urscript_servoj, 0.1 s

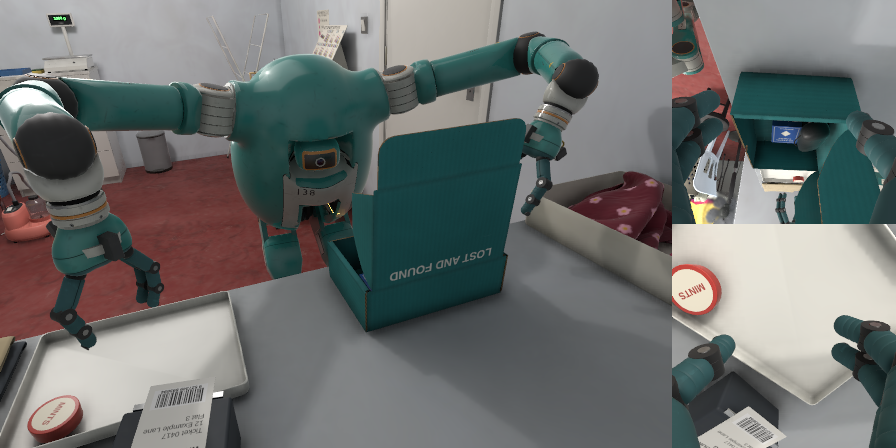R joints 114 89 -84 84 -77 88 67, 547 -426 892, -1 0 -100, -69 73 1, 74, tips 0 -46 145, 12 45 146, -12 45 146. L joints 114 96 -83 105 -51 69 28, 488 263 915, 0 -49 -87, 100 1 0, 96, tips 0 58 146, 12 -56 147, -12 -56 147. Torso joints 365. Base. Camera 1058 -284 1238, -84 29 -46, 34 94 -4
servoj([1.9926, 1.5528, -1.4715, 1.4686, -1.3412, 1.5357, 1.1672]) # right
rq_move(104) # right
set_thumb([0.000, -0.046, 0.145]) # right
set_index([0.012, 0.045, 0.146]) # right
set_middle([-0.012, 0.045, 0.146]) # right
servoj([1.9845, 1.6783, -1.4565, 1.8320, -0.8948, 1.2092, 0.4918]) # left
rq_move(60) # left
set_thumb([0.000, 0.058, 0.146]) # left
set_index([0.012, -0.056, 0.147]) # left
set_middle([-0.012, -0.056, 0.147]) # left
set_torso([0.365])
set_base([0.000, 0.000, 0.0000])

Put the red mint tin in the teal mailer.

servoj([2.0063, 1.5168, -1.5238, 1.2355, -1.3322, 1.5427, 1.1101]) # right
rq_move(103) # right
servoj([1.9883, 1.6793, -1.4541, 1.8317, -0.8941, 1.2135, 0.4940]) # left
rq_move(61) # left
set_thumb([0.000, 0.057, 0.146]) # left
set_torso([0.363])
